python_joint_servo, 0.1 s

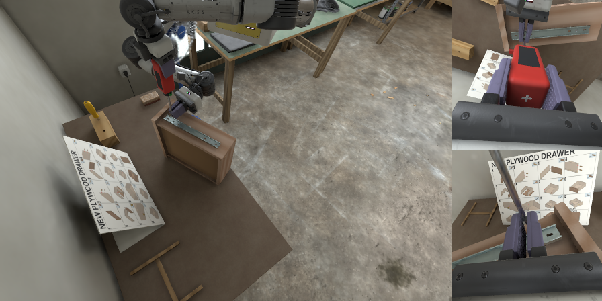R joints 63 20 -92 110 -15 -110 -82, 548 -64 1104, 92 -33 -20, -34 -94 -4, 7. L joints 112 0 -101 61 121 -97 38, 553 -58 1308, -15 3 -99, 38 93 -3, 42. Torso joints 467. Base. Camera 976 298 1700, -50 -17 -85, -39 92 5
right.servo_j([1.104, 0.346, -1.598, 1.915, -0.256, -1.912, -1.435])
right.gripper.move(0.007)
left.servo_j([1.952, -0.004, -1.763, 1.064, 2.115, -1.696, 0.657])
left.gripper.move(0.042)
torso.move(0.467)
base.move(0.000, 0.000, 0.000)

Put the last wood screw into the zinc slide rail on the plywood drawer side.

right.servo_j([1.104, 0.348, -1.598, 1.916, -0.256, -1.912, -1.434])
right.gripper.move(0.020)
left.servo_j([1.955, -0.012, -1.767, 1.055, 2.111, -1.708, 0.651])
left.gripper.move(0.032)
